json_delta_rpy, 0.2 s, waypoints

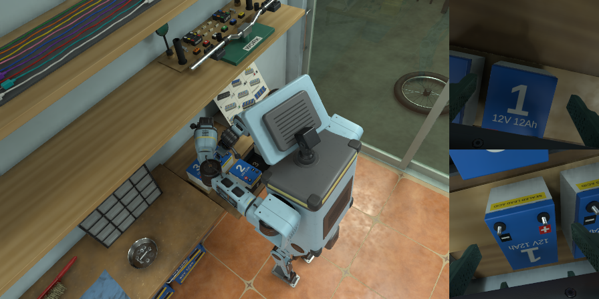R 483 17 158, 37 1 -93, -3 100 0, 110. L 604 19 155, 21 1 -98, 2 -100 0, 110. Base. Camera -289 634 1474, 47 -39 -79, -76 -64 -14

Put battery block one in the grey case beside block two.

{"right": {"position": {"x": -0.5, "y": -0.9, "z": -18.0}, "rotation": {"roll": 0.0, "pitch": -0.1, "yaw": 0.0}}, "left": {"position": {"x": 0.0, "y": 0.0, "z": -17.0}, "rotation": {"roll": 0.0, "pitch": 0.0, "yaw": 0.5}}, "base": {"forward": 0.1, "left": -0.2, "turn_left": 0.0}}
